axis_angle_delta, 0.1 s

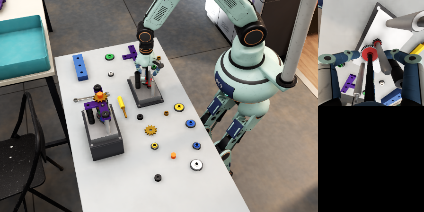R 386 -182 79, 0 0 -100, 98 -20 0, 59, tips 0 -38 140, 33 19 139, -32 19 140. Base. Camera 899 843 1147, -33 -58 -75, -87 49 1

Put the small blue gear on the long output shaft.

position: 0.0 0.0 0.7; gripper: 5.9; thumb: 0.0 0.0 0.0; index: 0.0 0.0 0.0; middle: 0.1 0.0 0.0
base: 0.0 0.0 0.0
